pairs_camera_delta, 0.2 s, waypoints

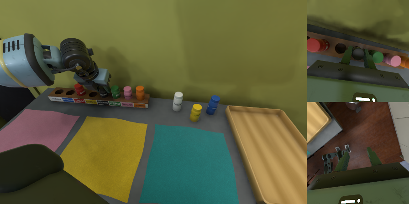R 490 258 113, 0 73 68, 88 33 -35, 54. L -211 -53 585, 5 38 92, 99 7 -8, 33. Base. Head 29 43. Camera 424, 0 -73 -68

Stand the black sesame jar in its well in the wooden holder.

R: position x=+0 y=+0 z=+0 rotation rx=+0.1 ry=+0.2 rz=-0.3 | L: position x=+0 y=+0 z=+0 grip=+10 | base forward=+0 left=+0 turn_left=+0.0
